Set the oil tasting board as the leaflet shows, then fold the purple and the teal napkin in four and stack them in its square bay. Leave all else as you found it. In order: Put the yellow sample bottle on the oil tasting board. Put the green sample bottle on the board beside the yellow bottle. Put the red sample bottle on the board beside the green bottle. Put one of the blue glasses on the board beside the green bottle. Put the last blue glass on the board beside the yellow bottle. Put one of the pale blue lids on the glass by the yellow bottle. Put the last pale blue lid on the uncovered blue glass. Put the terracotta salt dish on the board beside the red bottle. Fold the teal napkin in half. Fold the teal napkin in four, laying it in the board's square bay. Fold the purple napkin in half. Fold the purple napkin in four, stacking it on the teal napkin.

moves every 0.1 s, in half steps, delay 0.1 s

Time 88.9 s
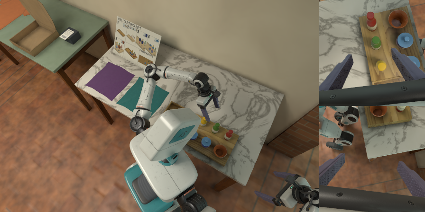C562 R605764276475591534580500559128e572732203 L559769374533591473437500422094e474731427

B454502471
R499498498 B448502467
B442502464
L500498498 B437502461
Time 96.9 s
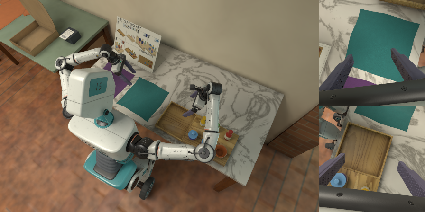C562 R523767389462591518542500591128e535732308 L437773450541591491479500402080e338734455

R432550543500508500500 L474578514501532504500
R432550545500508500460e501492521 L474578514501532504500
R432550545500508498462e499484529 L474576514501530502500
R429550547500508498500e499486537 L476572515501528502500
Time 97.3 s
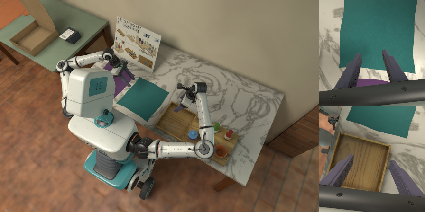C562 R509778399464592518547501588088e535731313 L432790453535592483457500410049e335743456

R429550547500508500500e498486543 L481556512501522502500
R432550545500508500500e497484549 L487538509501514502500
R432550545500508498500e495484556 L493518504
R432550545500508498500e491482564 L498504500500502500500
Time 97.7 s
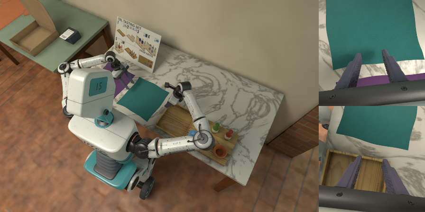C562 R493789409467592520552501585050e535727323 L427802456531593478442500419049e334749456

R433550546500508500500e486484567
R436546542500508500500e484486566
R451536533500506498500e485490554
R468524523502504499500e489496536
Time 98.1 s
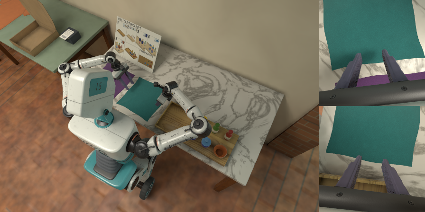C562 R478800419469593521557501582050e532724338 L427803456530593478441500419049e334749456

R483512512502504500500e494498517
Re497496503
L500500500
hold
